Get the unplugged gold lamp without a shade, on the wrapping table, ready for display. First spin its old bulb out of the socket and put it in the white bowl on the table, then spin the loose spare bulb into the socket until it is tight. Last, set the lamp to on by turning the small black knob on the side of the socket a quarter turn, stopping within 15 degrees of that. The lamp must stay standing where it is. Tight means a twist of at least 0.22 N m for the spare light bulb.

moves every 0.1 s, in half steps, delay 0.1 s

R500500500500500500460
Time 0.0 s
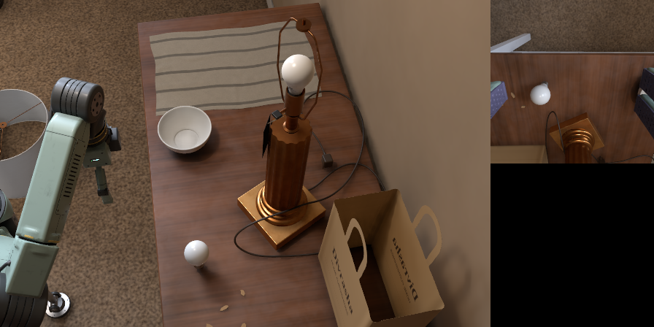C558 R430752398500600500484500599120e403735323

R508494500504508499460
R521484501513522496460e508512494
R537470503523540491460e506516489
R550460507531554489460e494512486
R558454507537562489464e497518486
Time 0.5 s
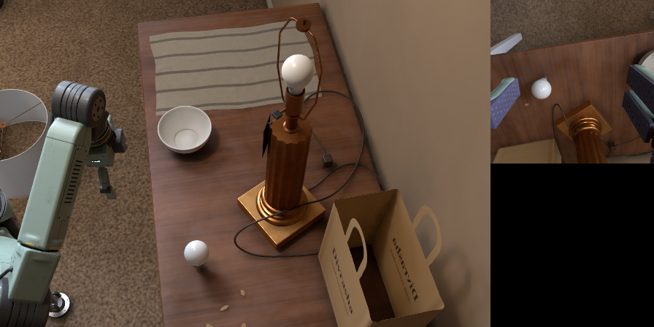C558 R435748398505599510504489599097e404736322

R558452507540564491500e496516484
R561452507541562496500e484506484
R561450507544562496500e480504483
R559450506545562497500e499518484
R559452506547558499500e501520484
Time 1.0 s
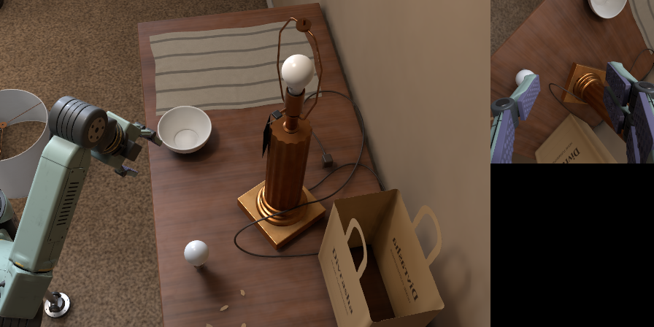C558 R451735400524590536552456573066e401739319

R562450506549558501500e510526487
R559450506549556501500e511528489
R561450507554554503500e503522489
R561450507555550504500
R562448506558548504500
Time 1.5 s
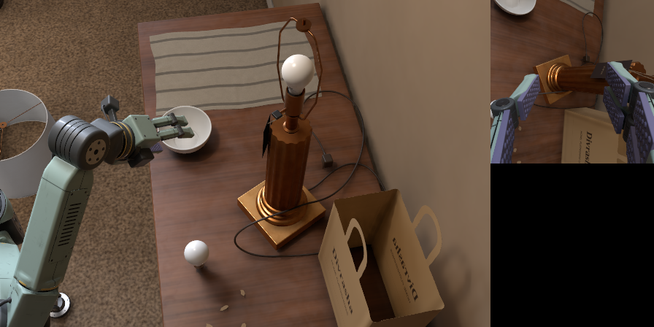C558 R466722401546570555577438514066e403744316

R562448506558546504500
R564448504562544506500
R561446504564540504500
R564448504566536504500
R562448506568532506500
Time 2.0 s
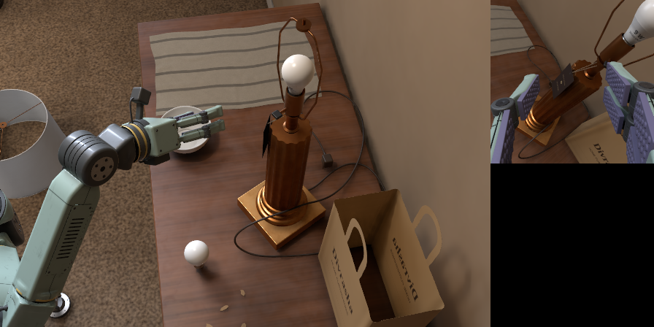C558 R483708402567540563573451453066e400746313

R564446504571530506500e501506496
R565444503572526504500e518516501
R555452504564520501500e523518503
R545464503551514500500e523516506
R525478503530508499500e516512504
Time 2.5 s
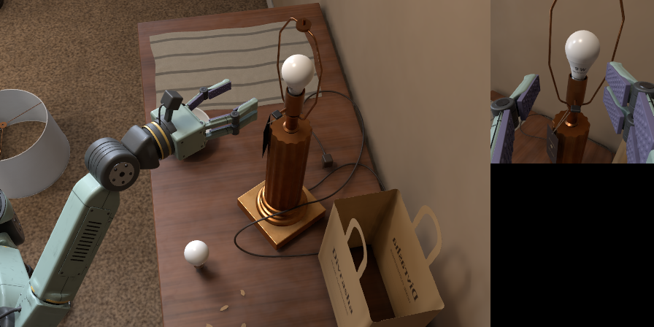C558 R498695403580506560560493420066e403749313

R511490500514502500500
R501498501504500499500
hold
hold
R504500501
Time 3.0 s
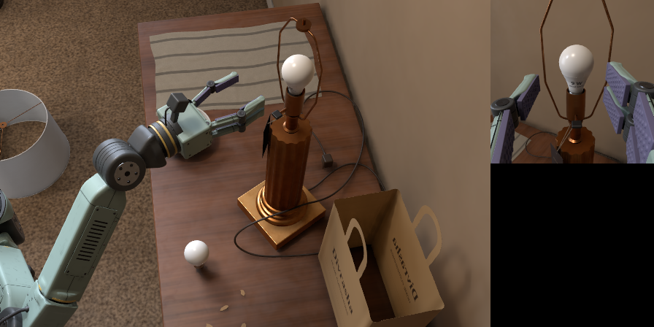C558 R500693403581500558558500419066e405751314

R517504508
R531506517
R544510524
R548512528
R551512531
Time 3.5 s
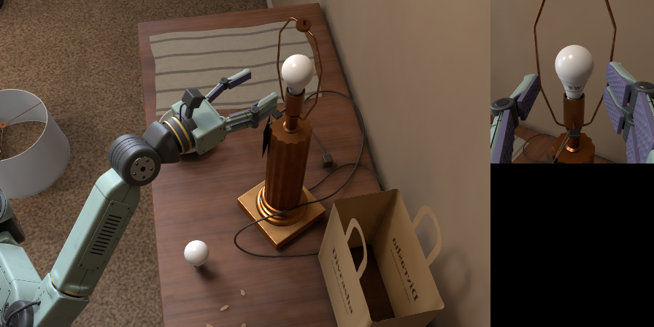C558 R507694406581500559559500419066e409750317

R552508532500498500500
R551504534e544502538
R547502532e551514542
R541502530e544512538
R534502525e530504532
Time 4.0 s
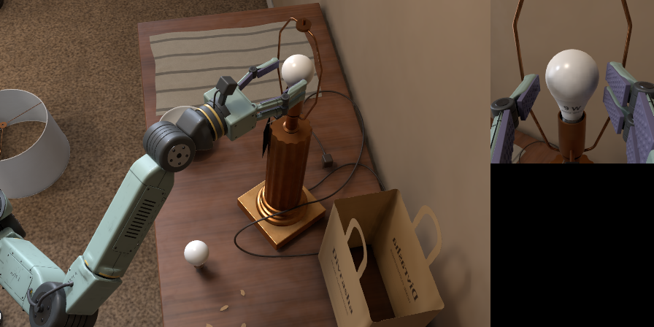C558 R520696415580500560560500420066e420751326

R523500517e517496523
R516498513e510498516
Re504496507
hold
hold
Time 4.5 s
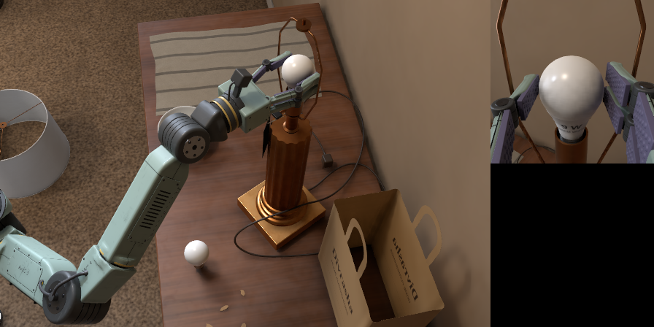C558 R525696418580500559559500420066e425751331

R500500500
R500500500500500500484
R500500500
hold
hold
hold
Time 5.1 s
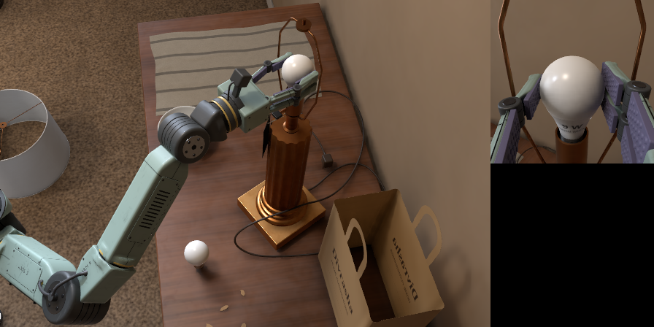C558 R525696418580500559559500420057e425751331

hold
R500500500500502500491
hold
R500500500500498500500
R500500500500488500500
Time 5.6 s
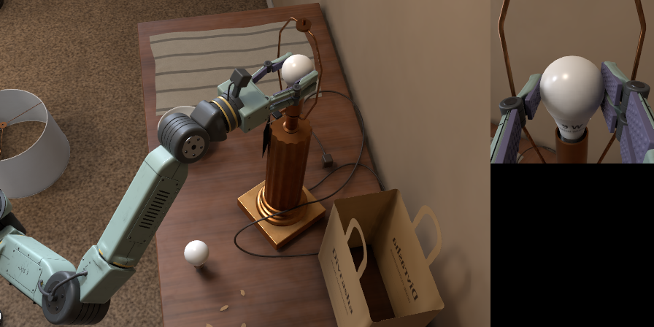C558 R525696418581500559559500419056e425751331

R500500500500476500500
R501500499500462500500
R501500499500458500500
R501500499500460500500
R501500499501466499500
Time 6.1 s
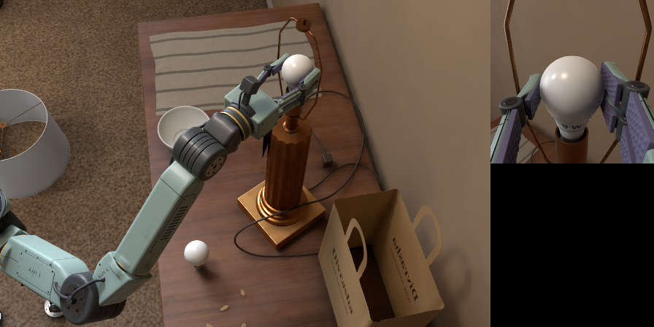C558 R525696418566501575575500434055e431759335

R501500499501478499500
R500500500501494499510
R500500500500524500507
R499500499500550500500
R496500501500562500500e436436442
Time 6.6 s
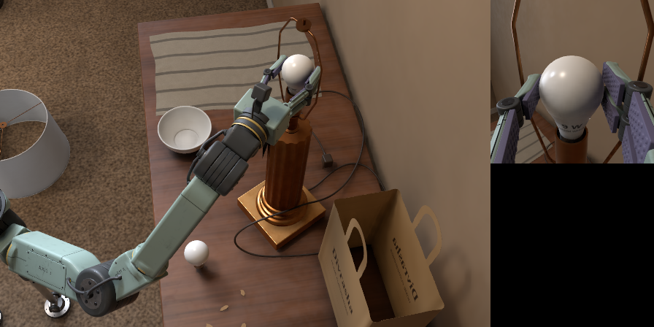C558 R525696418558501581581500442062e434761339

R493502504500564500500e446430472
R497502506500564500500e465432504
R499500504499566499500e497456534
R497496503501556499500e523482548
R499496501501534499500
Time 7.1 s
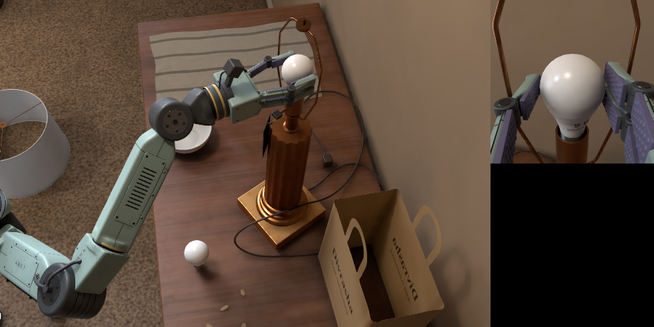C558 R525696418592501538538499408063e424746334

R500498497500506500487e514512511
R501500499500480500500e521546493
R504504499500460503500
R504502499500446500500e518564479
R503502500500438500500
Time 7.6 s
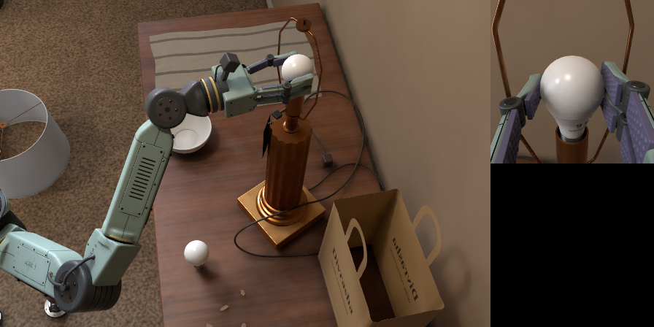C558 R524696418593501538538500407056e429752336

R503500500500434500500
R503500500501438499493
R503500500501444499504
R503500500501460499500
R501500501501478499500
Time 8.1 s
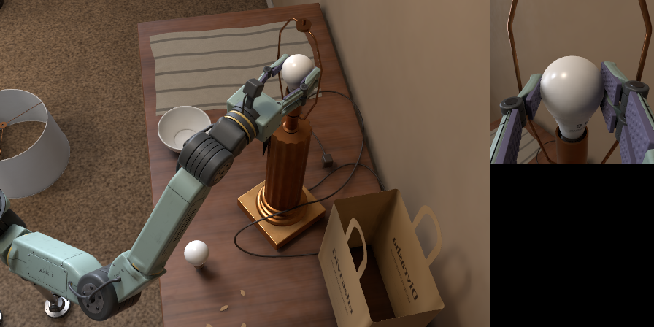C558 R525696418561501579579500439055e437765341

hold
hold
R501500501500526500510
R500500500500552500507e465480442
R496500501500568500500
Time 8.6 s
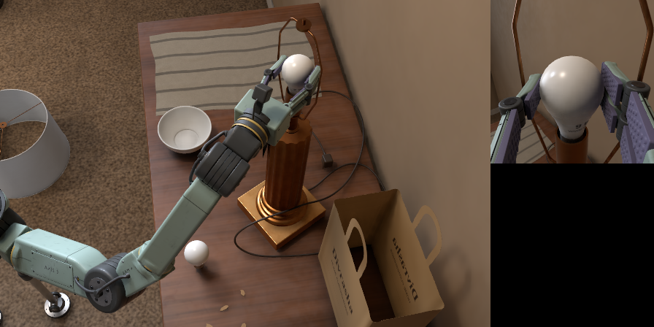C558 R525696418558500582582500442059e437765342

R496500504500570500500e449430463
R496502507499570499500e467430499
R497500503500566500500e497452534
R499498501501550499500
R499498499501526499490
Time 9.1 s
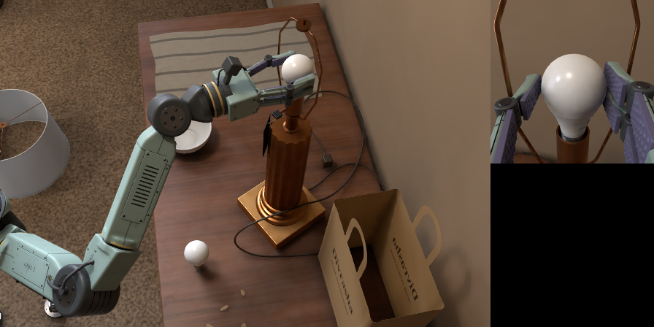C558 R524696419594500535535499406062e429751337

R500498497500498500500
R501500499500474503500
R503502500500454503500
R503502500499442501500
R503500500500438500500e527564499
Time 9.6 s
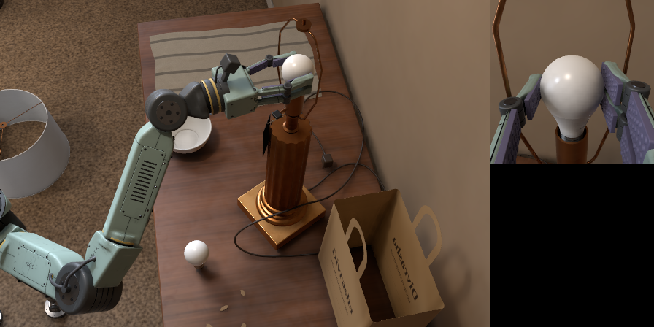C558 R524696418591501540540500409056e429753336

R504500499501436499494
R503500500501440499500
R503500500501448499500
R503500500501466499500
R501500501501484499510
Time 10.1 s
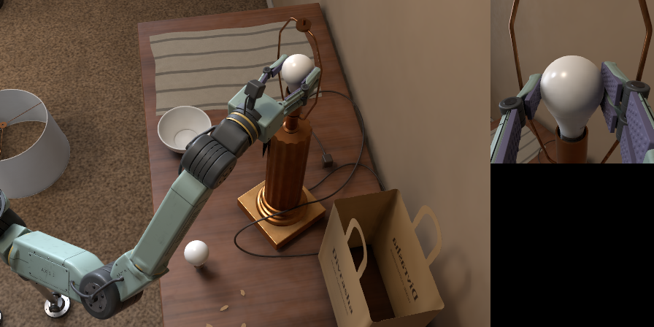C558 R525696418559501581581500441056e438765342

R501500501500514500506
R501500501499542501500
R499500501500562500500e452460438
R494500503500568500500
R496502504500570500500e456426482
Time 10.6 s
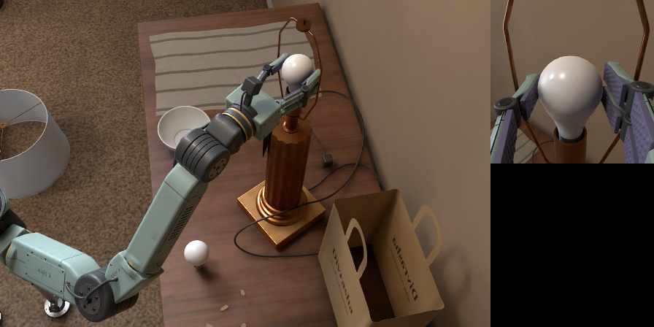C558 R525696418572501569569500428062e434762337

R499500504500568500500e487444521
R497498503501558499500e509464542
R499498501501536499500
R499498499500510500490
R503500497499482501500
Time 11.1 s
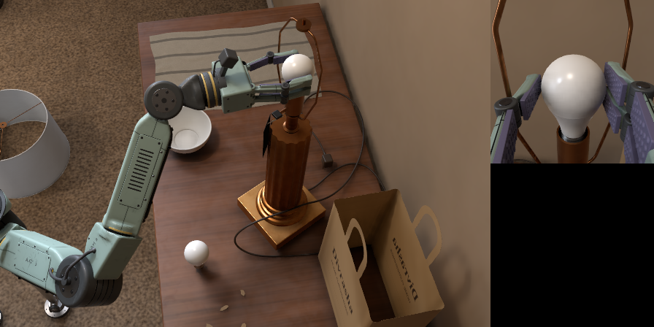C558 R524696419597500526526500403062e429749339

R503502497499462501500
R503502497500448500500
R501502499500440500500
R503500497501436501500
R501500499501438499495
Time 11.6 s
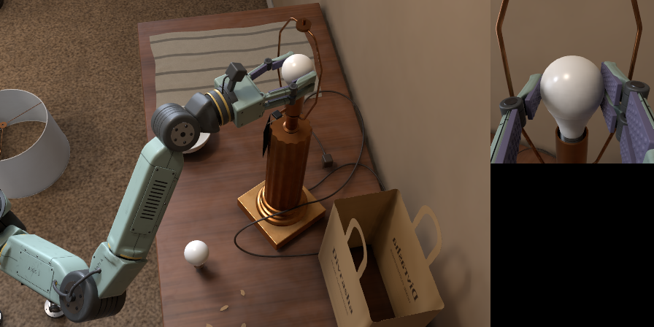C558 R525696418583501556556500417055e431758335

R503500500501446499500
R503500500501458499500
R501500499500476500500
R500500500500500500510
R500500500500532500507e482498465
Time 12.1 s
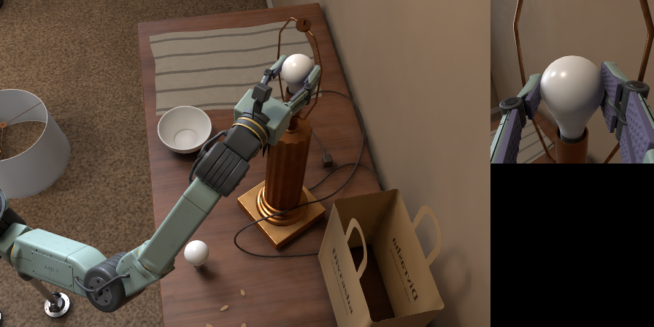C558 R525696418553500585585500447055e439765344

R500500500500556500500
R497500503500566500500e449448443
R494500506500568500500
R496502507500570500500e473432504
R500502503500566500500e501454538
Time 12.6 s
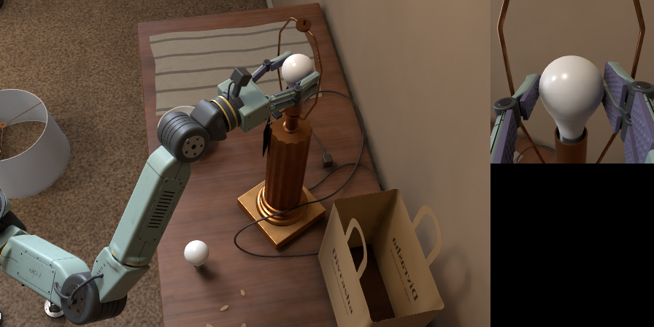C558 R525696418584501554554500416062e429756334

R499498501501546499500
R499496499503520500487
R500498497501492501500
R504502499500470503500
R503502500499452501500
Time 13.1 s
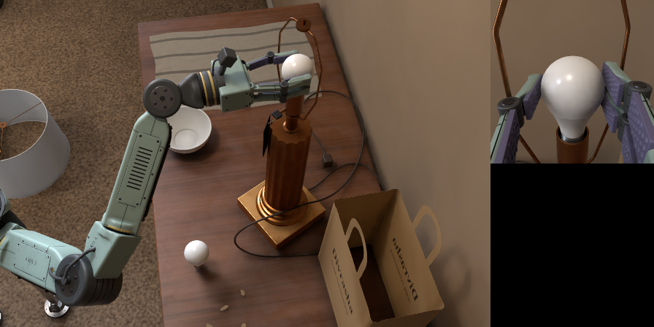C558 R524695418596500527527500404057e429750339

R503502500500442500500
R503502500500438500492
R504502499500436500500e540558531
R503502500501440499500
R504502501501450499500
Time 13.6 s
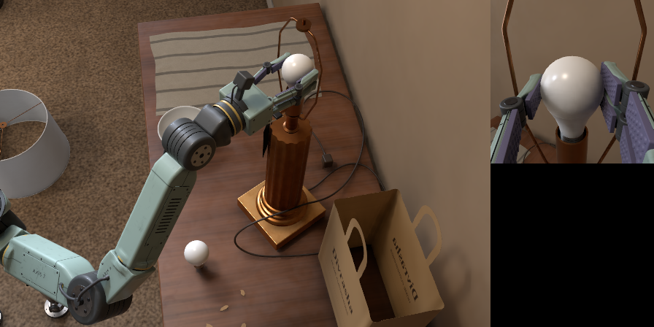C558 R525695418572501569569500428055e434762337

R503502500501470499500
R501502501
hold
hold
R501502501500526500510
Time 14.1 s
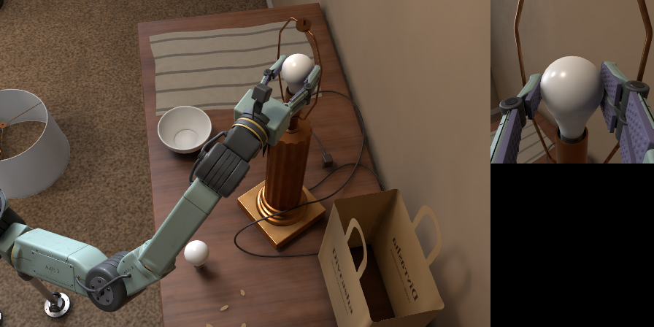C558 R525695418553500585585500447055e439765345

R500502503499552501507
R499502504499566501500e449450441
R497502506500568500500
R497500506499568499500e466430497
R497500503500568500500e496450533
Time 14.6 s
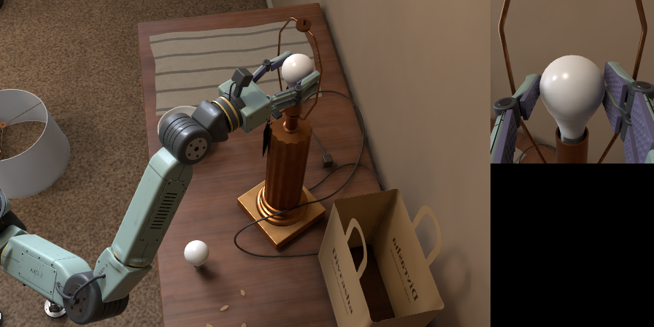C558 R525696418583501556556500417062e430757334

R499496501501550499500
R500498500501526499489
R500498497500496500500
R500500500501474501500
R501502499501454501500
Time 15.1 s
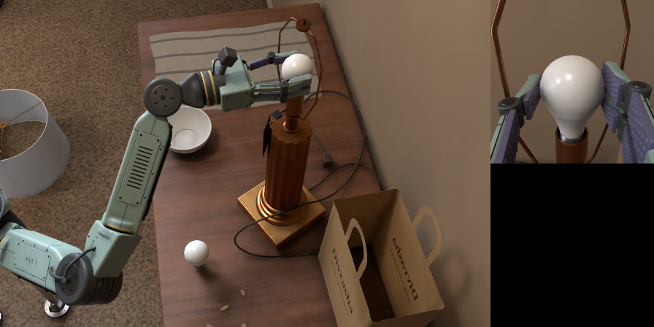C558 R524696418596500526526500404057e430750339

R501502499500442500500
R501500499500436500495e524558499
R503500500500436500500
R503500500501440499500
R503500500501450499500
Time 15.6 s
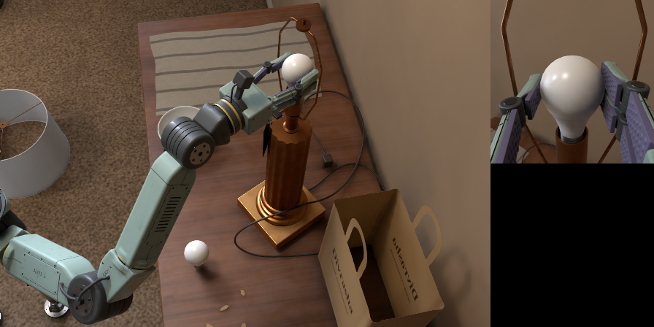C558 R525695418573501569569500427056e434762337

R503500500501468499500
R500500500500484500510
R500500500500512500506
R500500500500542500500
R497500503500564500500e453462436
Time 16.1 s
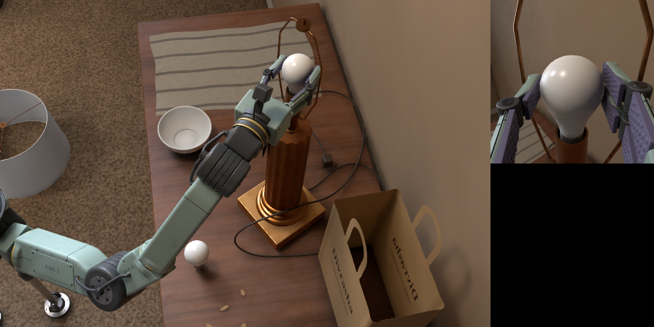C558 R525696418555500583583500445062e438765344

R496500504500572500500
R497502506500572500500e459424484
R497502503500570500500e490444524
R499498501501558499500
R500498500501532499500e509482531
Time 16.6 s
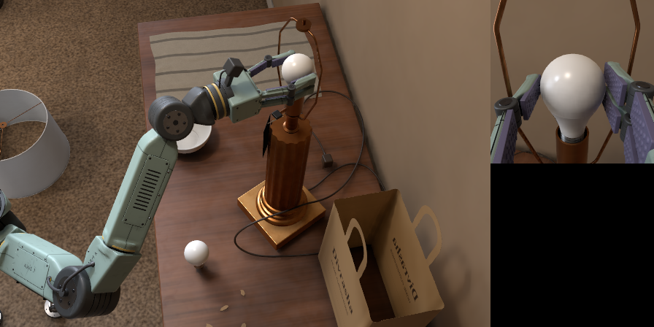C558 R524696419592501538538500408062e429752336

R500496497500506500490
R500500497499480501500
R501502499499462501500
R501502499500446500500
R503502500501438501500
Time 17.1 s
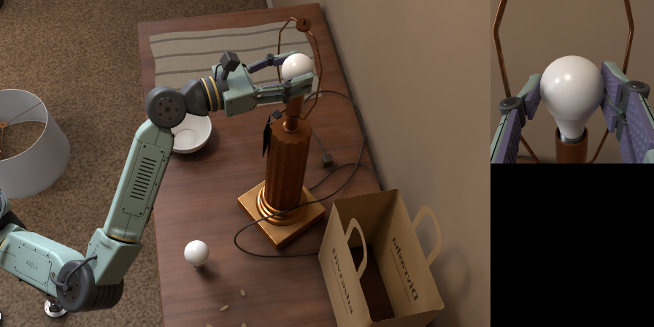C558 R524695418593500537537500407056e430753337

R503502500501436501500
R503500500500438500496
R503500500501446499500
R503502500501460499500
R501502501501478499500
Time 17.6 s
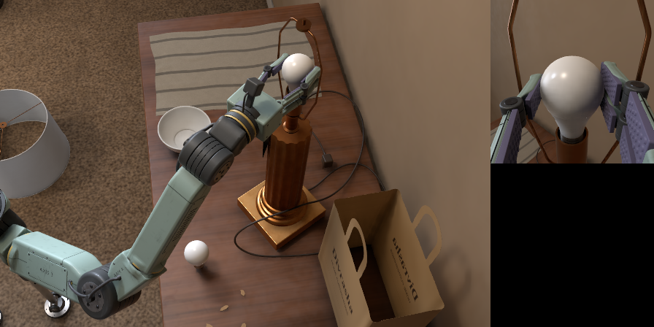C558 R525695418561501580580500439055e437764341

R501502501500504500510
R501500501500534500507e480496463
R499500501500556500500
R496500504500568500500e449446446
R496500504500572500500
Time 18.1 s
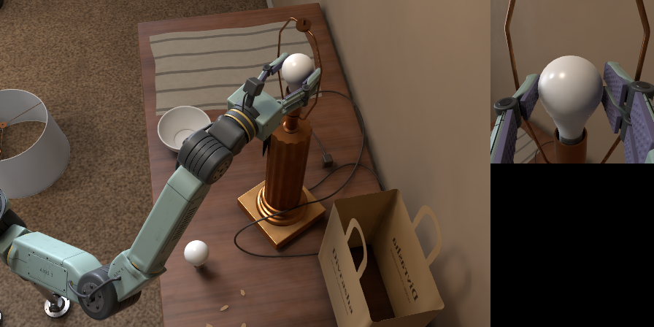C558 R525696418570501572572500430062e435763338

R497500506500570500500e477434511
R499500501500562500500e503456540
R499498501501542499500
R499498499501516499487
R500500497501486501500
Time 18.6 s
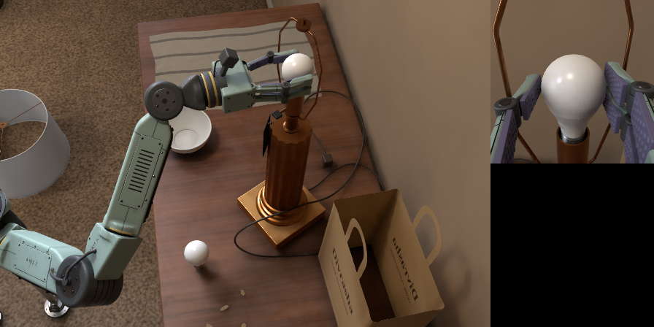C558 R524696419597500526526500403062e430750339

R501502499500466503500
R503502500499450501500
R503502500500440500500
R504500499500434500500e531562508
R503500500500436500500
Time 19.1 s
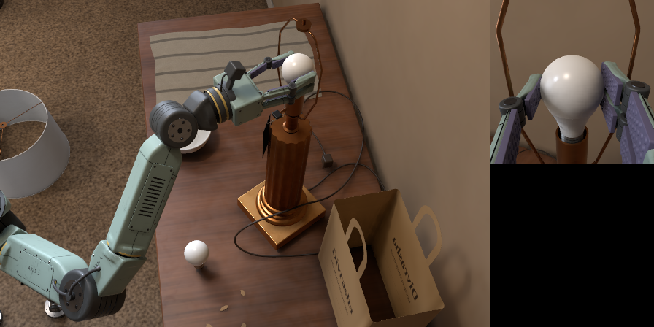C558 R524695418584501554554500416056e431758335

R503500500501444499500
R503500500501454499500
R501500501501472499500
R501500501
hold
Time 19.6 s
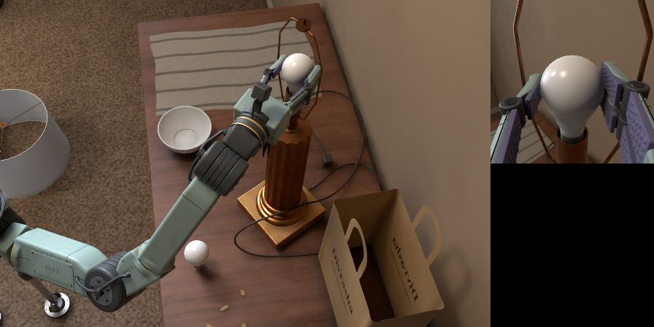C558 R525695418553501585585500447056e439765345

hold
R501500501500526500510
R500500503500552500506
R499500501500568500500e449456438
R496502504500572500500
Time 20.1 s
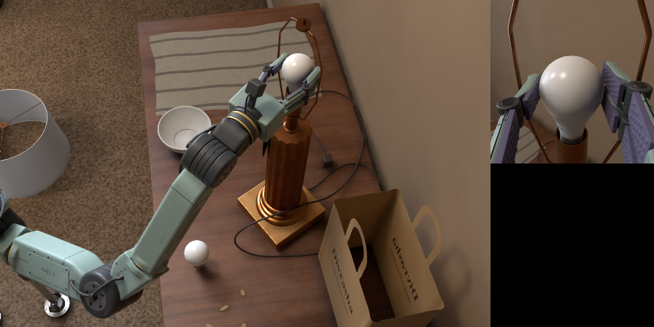C558 R525695418567501575575500433061e435763339

R497502506500572500500e469432500
R497500503500570500500e496448535
R499498501501548499500
R501498499501522499490
R501498496500494500500
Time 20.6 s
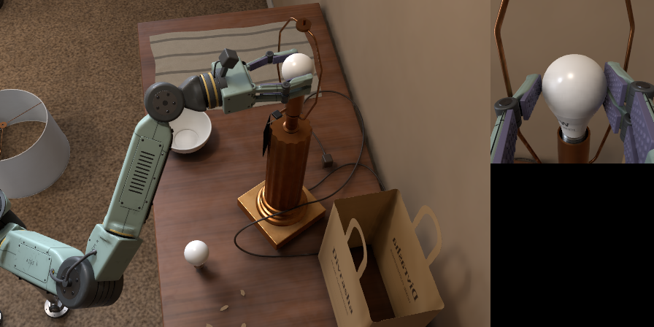C558 R524695419596500527527500404062e430750339

R501500499499472501500
R501502499499454501500
R501502499499442501500
R501502499500438500500e527560501
R501500499500438500496
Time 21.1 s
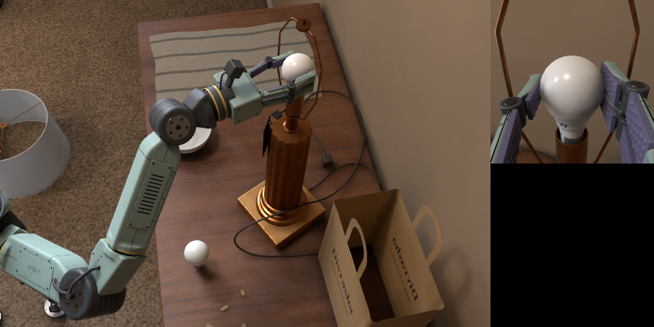C558 R525695418586501552552500414055e431757335

R503500500501440499500
R503500500501450499500
R501500499501468499500
R500500500500486500510
R500500500500518500507
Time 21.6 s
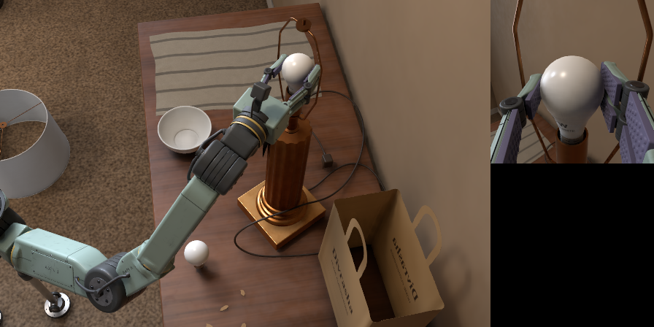C558 R525695418553500585585500447055e439765345

R500500500500546500500
R497500503500564500500e453462439
R496500504500570500500
R497502506500570500500e459424487
R497500503500568500500e486438523
